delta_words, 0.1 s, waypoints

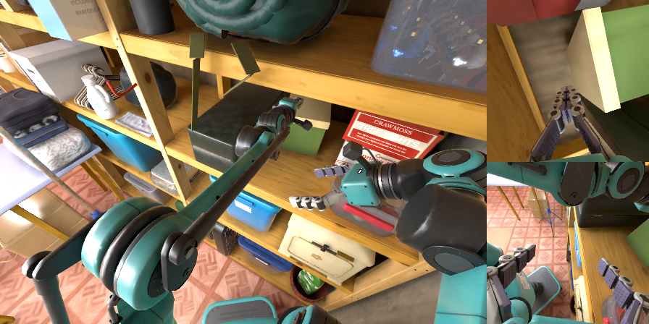R 151 388 284, -60 67 43, 66 11 74, 116. L 210 375 665, 51 20 84, -10 98 -17, 0. Camera 619, 0 73 69, 100 0 0

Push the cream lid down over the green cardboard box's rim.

R near 1 tipaway 0 L left 30 up 9 near 46 tipnear 1 cw 1 tipleft 1 open 40
